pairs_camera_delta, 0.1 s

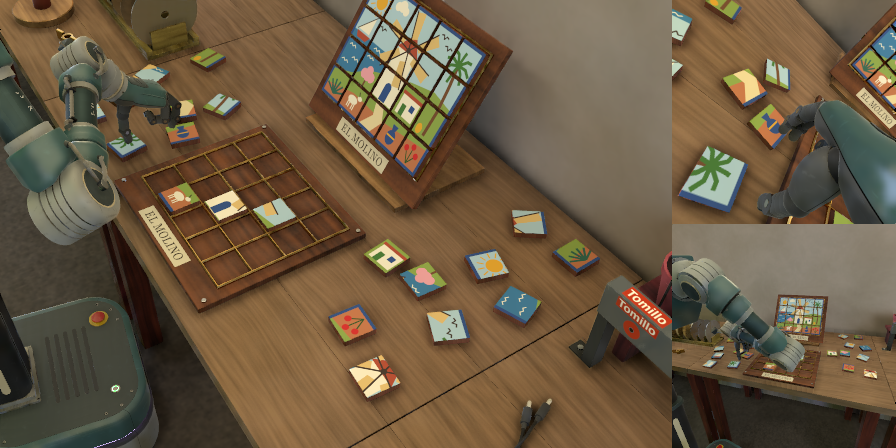R -357 -183 1537, -1 71 71, 79 -43 44, 72, tips 15 3 124, 24 90 125, 7 90 125, -10 41 66, -22 39 59. Base. Camera 1848, 1 -71 -71

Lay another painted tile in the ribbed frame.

position x=-30 y=-44 z=+43 rotation rx=+0.0 ry=-1.8 rz=-1.7 thumb thumb_x=+0 thumb_y=-1 thumb_z=+0 index index_x=+0 index_y=+0 index_z=+0 middle middle_x=+0 middle_y=+0 middle_z=+0 ring ring_x=+0 ring_y=+0 ring_z=+0 little little_x=+0 little_y=+0 little_z=+1
